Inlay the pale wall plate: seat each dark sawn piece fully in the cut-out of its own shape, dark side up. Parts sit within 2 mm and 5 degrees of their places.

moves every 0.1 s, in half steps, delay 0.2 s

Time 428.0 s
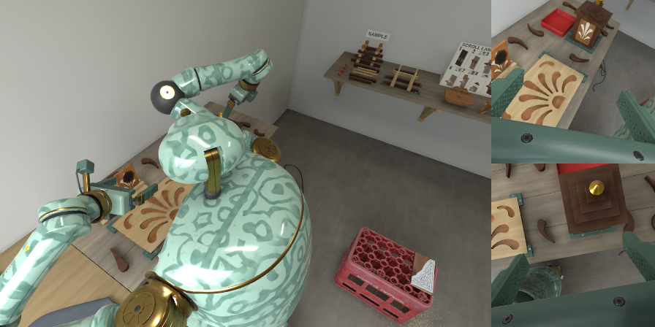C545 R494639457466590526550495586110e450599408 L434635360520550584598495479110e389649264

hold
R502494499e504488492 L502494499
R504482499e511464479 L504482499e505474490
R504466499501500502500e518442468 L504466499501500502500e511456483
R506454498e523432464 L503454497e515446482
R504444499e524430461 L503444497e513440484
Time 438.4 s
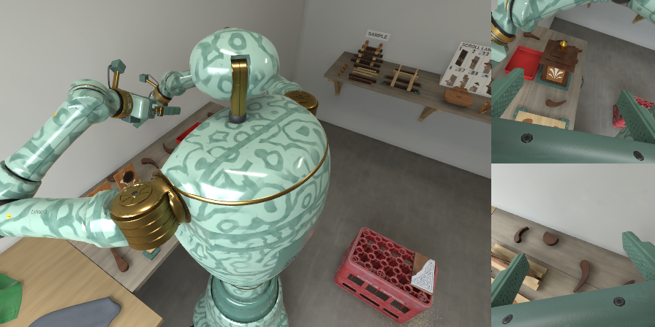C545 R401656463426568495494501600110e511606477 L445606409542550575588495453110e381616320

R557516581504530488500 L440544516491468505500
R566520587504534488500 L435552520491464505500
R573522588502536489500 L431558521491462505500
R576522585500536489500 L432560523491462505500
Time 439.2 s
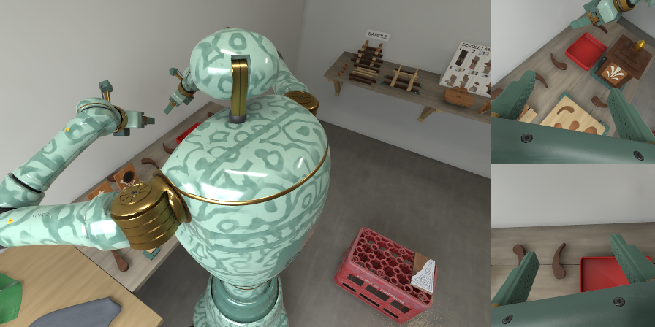C545 R427664496443578527539496592085e527604481 L420627417502561579600498499085e382620316

R587528562491536488500 L434572524489462500500
R588530555490536489500 L434576524489462498500
R591532550488534490500 L437578525489462498500
R592534547486534490500 L439580525490462497500
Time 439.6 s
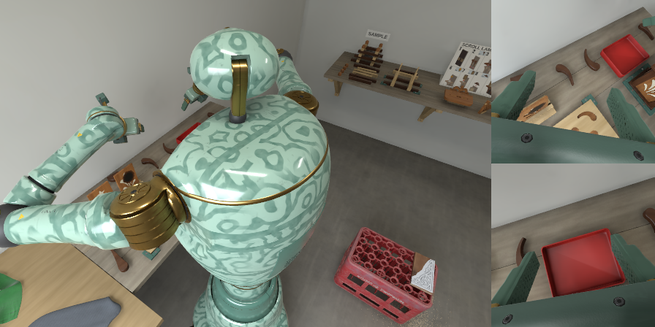C545 R445670510458584535562498579085e536604483 L406641423482567572597498526085e383625320

R592534543483534489500e536502500 L439580525490464495500
R592534537481534490500e532498499 L441582524490464495500
R592534530481532490500 L442584523489462493500
R595536527482532492500 L442586523491462493500
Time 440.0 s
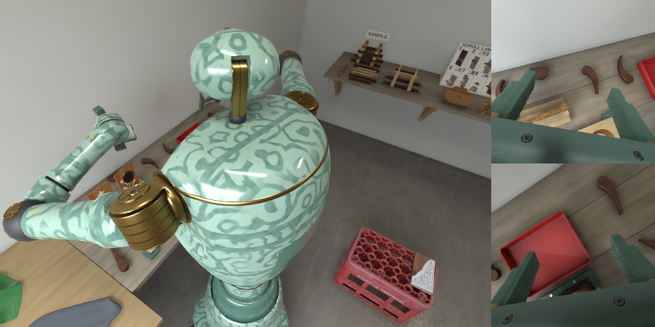C545 R465678519474590534579500561085e544605483 L392658428466573559586498551085e385631327

R597540522480532492500 L445586524491464493500
R598542517479532490500 L446590522491464493500
R596542512478530491500 L450590520490464491500
R600544506478530491500 L451590518492464490500
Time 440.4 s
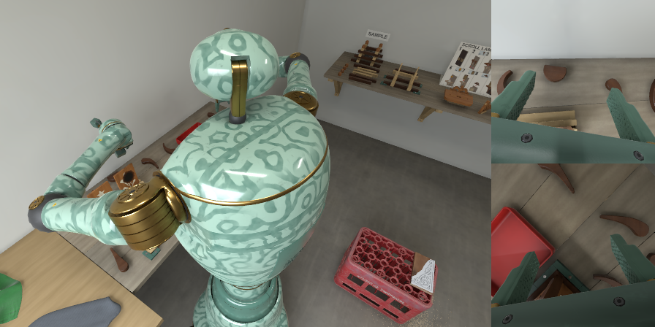C545 R485686525486596525591502541085e552607482 L380677434457579544570498572085e390637336

R601546502478530493500 L460582513494468489500
R599548496480528492500 L469572507495472491500
R588544491483526494500e525508493 L480554499496478495500
R574538488485522495500 L491534493499486496500
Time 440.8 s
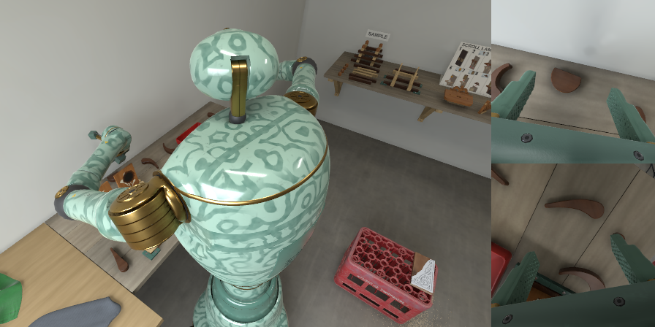C545 R506695526496599511598502519085e559610481 L370695437454584528550499587085e397642348

R555528488489514498500 L497516492
R539520490493508498500 L499506496500498500500
R518510496
R506502498500502500500
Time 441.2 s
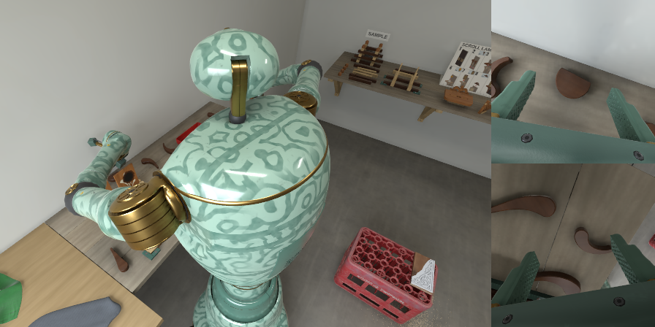C545 R520703524500600502600500506085e564612479 L368701436454586522542499591085e400643352

hold
hold
hold
hold
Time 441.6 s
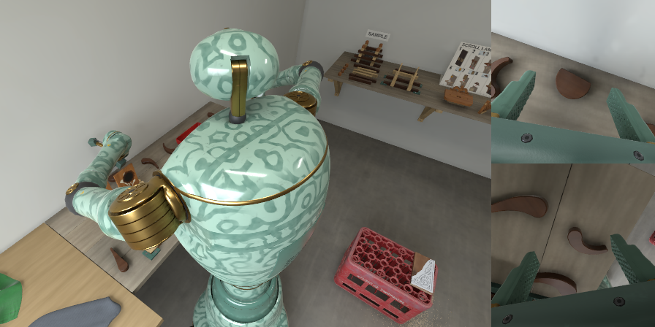C545 R521704523500600501600500504085e565612479 L368701436453586522542499591085e400644352

L497508503500502500489
L492518507500504500500
L486530509500506500500
L485538512502506499500
L488538509502506499500
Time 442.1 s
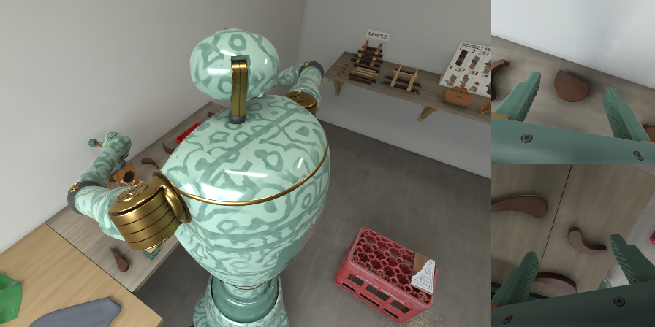C545 R521704523500600501600500504085e565612479 L367704438454586523544499590074e401644353

L495532504
L498522501
L500516500
hold
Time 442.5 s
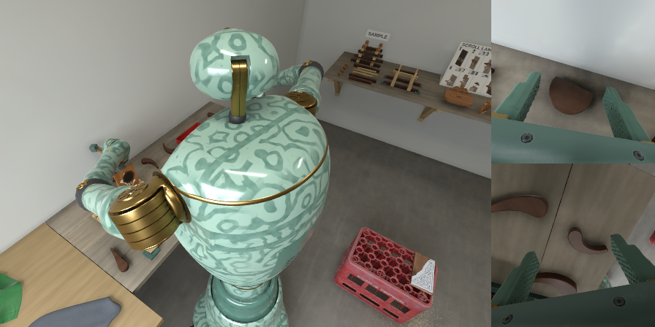C545 R521704523500600501600500504085e565612479 L364712439455586525547499588074e404645356

hold
hold
L500500500500500500468
hold
L502500499
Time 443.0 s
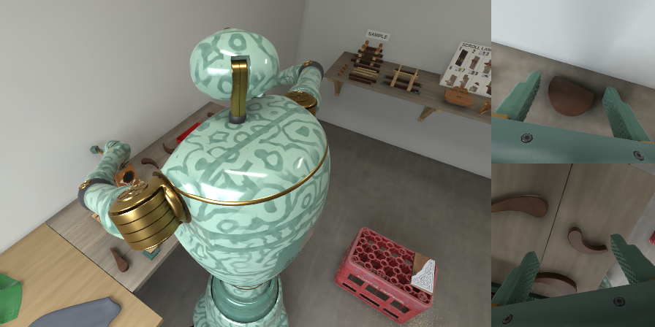C545 R521704523500600501600500504085e565612479 L364713439455586525547499588074e405646357

hold
hold
hold
L500488500504504501500
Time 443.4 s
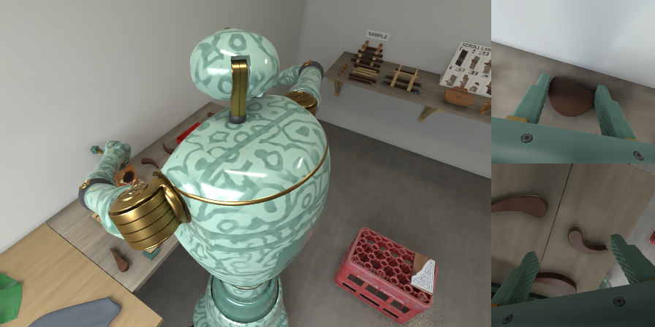C545 R521704523500600501600500504085e565612479 L364713439455586525547499588052e405646357

L500472500509510501500
L502450499514514503500
L506430498518518504500
L509412490524522506500
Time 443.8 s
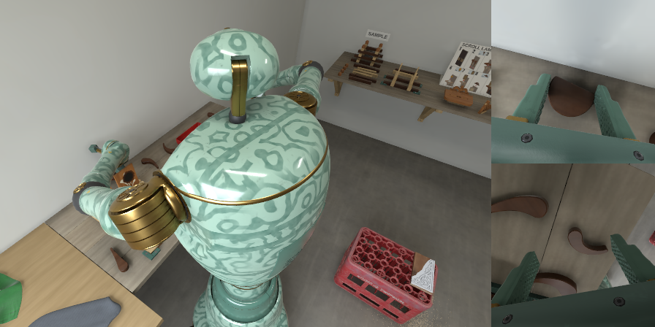C545 R521704523500600501600500504085e565612479 L365710439456584531551495586052e403646354

L512402481527524509500
L514400469528524513500
L515402460530522517500
L519410448528520519500
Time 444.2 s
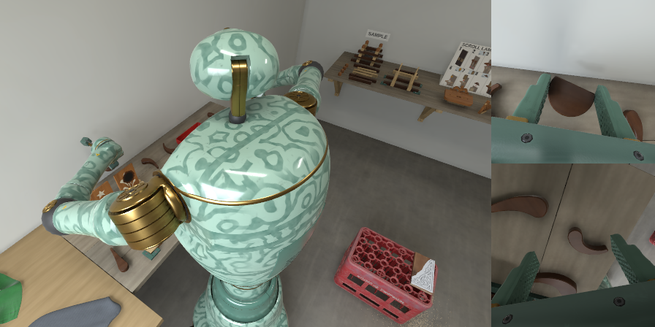C545 R521704523500600501600500504085e565612479 L367691436457574551564485575052e393643338

L522418439527520522500
L526428431526520525500
L528438426524520525500
L532450424520520527500
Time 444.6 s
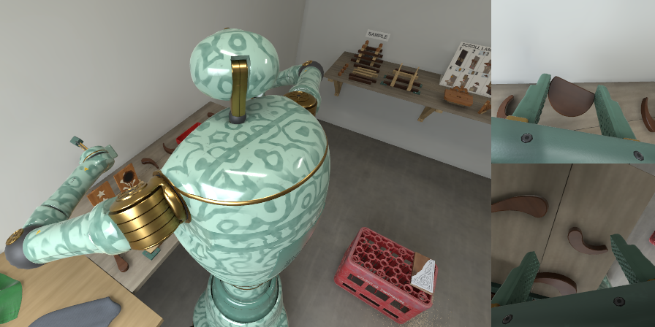C545 R521704523500600501600500504085e565612479 L371673425457556571577481562052e388640316

L535462427518522525500
L539474432514526527500
L539484439511528526500
L540492447507530525500
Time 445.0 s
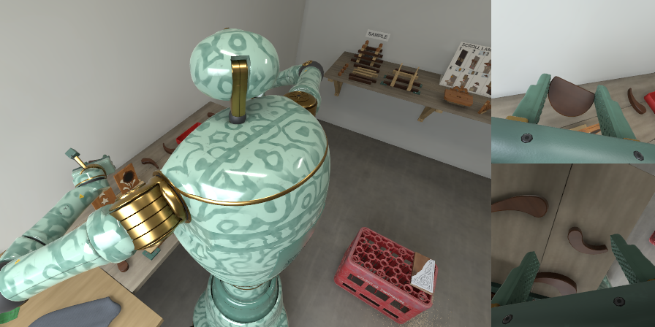C545 R521704523500600501600500504085e565612479 L378663409460537584588489547052e390636293

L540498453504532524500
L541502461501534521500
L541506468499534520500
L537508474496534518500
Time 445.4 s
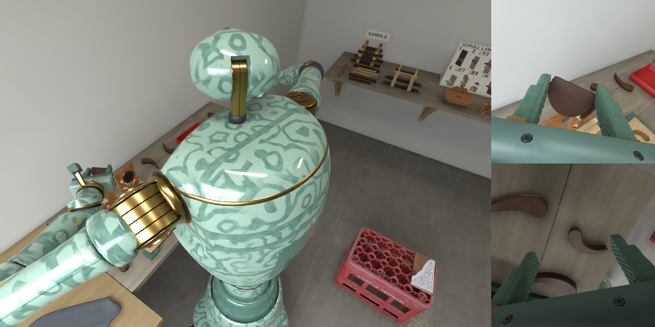C545 R521704523500600501600500504085e565612479 L387662398473527593596504527052e395630278

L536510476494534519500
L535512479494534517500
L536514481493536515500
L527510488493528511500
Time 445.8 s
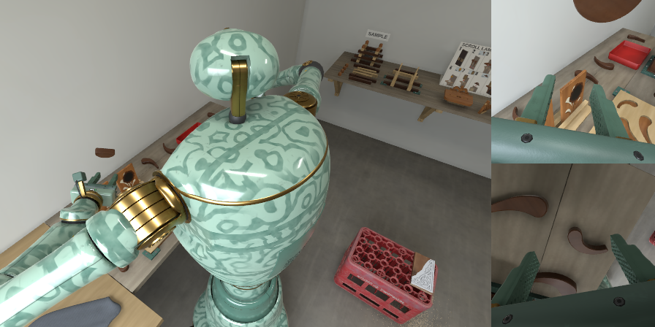C545 R521704523500600501600500504085e565612479 L395664392493527596598518502042e397625271

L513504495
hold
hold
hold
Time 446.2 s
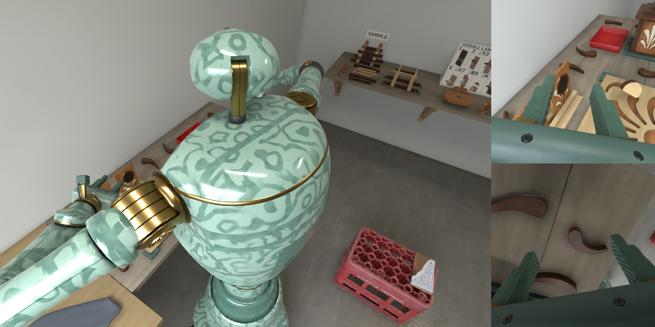C545 R521704523500600501600500504085e565612479 L399666390506531595596524486042e398623270

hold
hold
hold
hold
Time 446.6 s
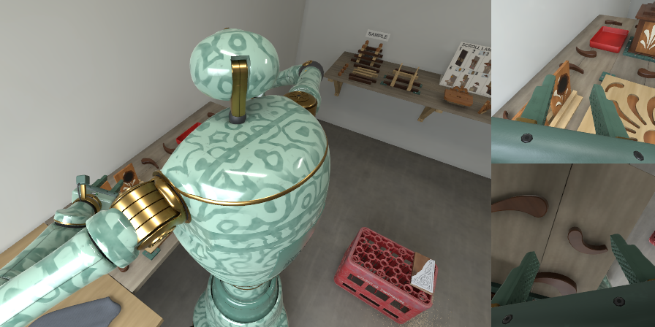C545 R521704523500600501600500504085e565612479 L399666390506530595596524487042e398623270

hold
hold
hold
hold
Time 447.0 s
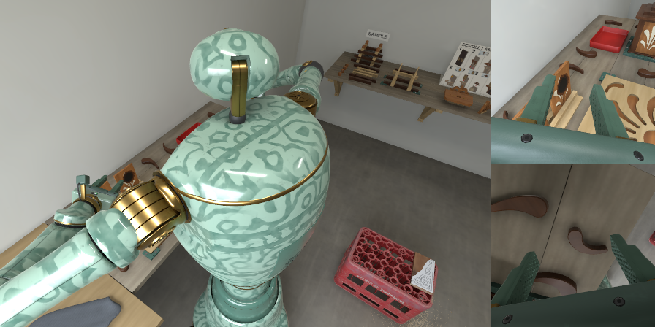C545 R521704523500600501600500504085e565612479 L399666390506530595596524487042e398623270

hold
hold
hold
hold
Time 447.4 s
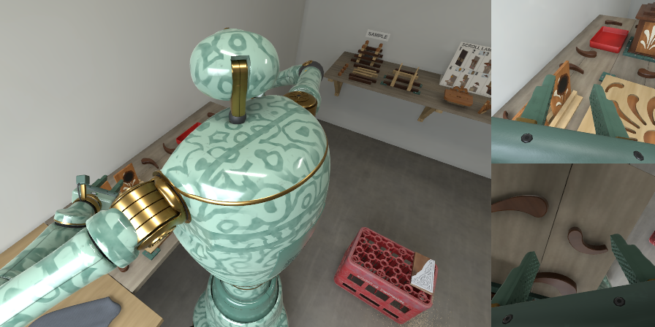C545 R521704523500600501600500504085e565612479 L399666390506530595596524487042e398623270

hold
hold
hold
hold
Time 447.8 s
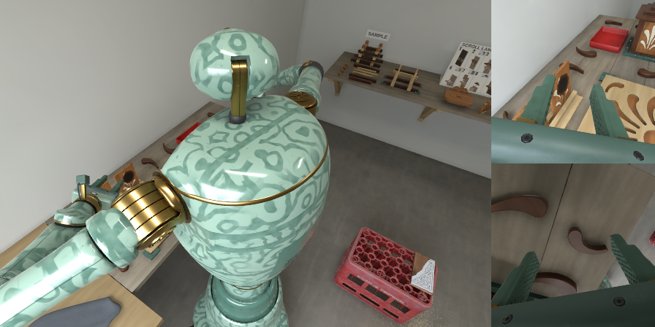C545 R521704523500600501600500504085e565612479 L399666390506530595596524487042e398623270

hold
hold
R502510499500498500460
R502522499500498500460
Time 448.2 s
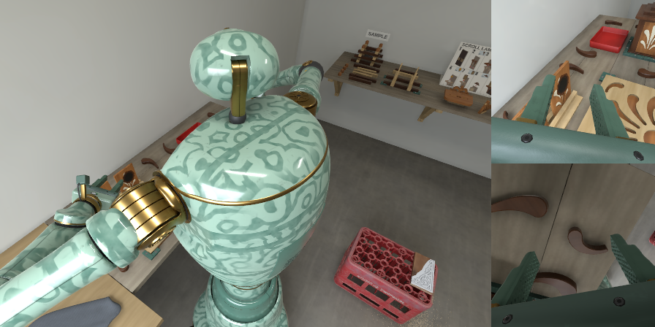C545 R521704523500600501600500504085e565612479 L399666390506530595596524487042e398623270

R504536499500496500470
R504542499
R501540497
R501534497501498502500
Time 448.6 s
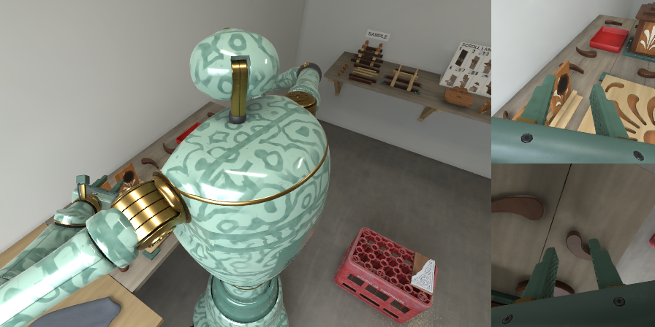C545 R522709523500600501600500506037e564614479 L399666390506530595596524487042e398623270

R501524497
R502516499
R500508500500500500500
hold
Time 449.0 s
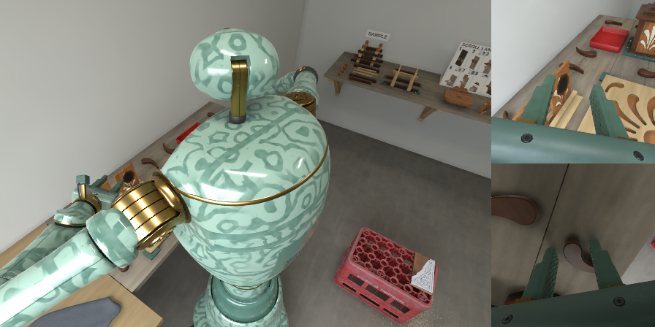C545 R522716523499600501600501507037e562618479 L399666390506530595596524487042e398623270

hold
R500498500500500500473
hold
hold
